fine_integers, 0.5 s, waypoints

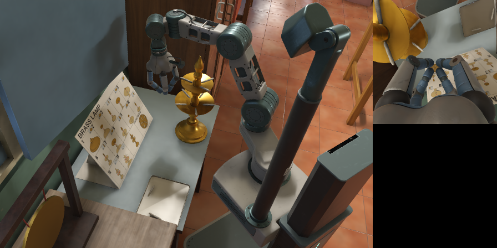R 529 165 304, -16 -7 -98, 38 92 -13, 14, tips 0 -17 158, 17 0 158, 0 17 158, -17 0 158. Base. Camera -376 748 1217, 55 -43 -72, -56 -83 7
52868,16486,30413,-5889,-29311,1475,1424,0,-1655,15775,1665,0,15790,0,1669,15809,-1673,0,15756,0,0,0

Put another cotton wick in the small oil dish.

45450,24566,20946,-13702,-25865,-322,1469,0,-1712,15800,1655,0,15792,0,1683,15768,-1744,0,15785,0,1,-1
